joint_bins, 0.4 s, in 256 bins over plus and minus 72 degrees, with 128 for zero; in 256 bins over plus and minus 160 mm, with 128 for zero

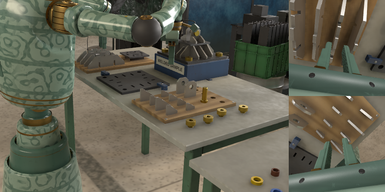R joints 91 68 -74 111 134 -125 -55, 443 -352 1014, -1 -1 -100, -62 -78 1, 24. L joints 105 59 -106 109 119 -95 78, 465 297 937, 0 0 -100, 0 -100 0, 24. Torso joints 305. Base. Camera -385 -1453 1376, 51 79 -35, 85 -53 2

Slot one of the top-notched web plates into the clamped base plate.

115 125 136 128 121 129 78 56 128 128 128 128 128 128 128 55 128 128 128 128
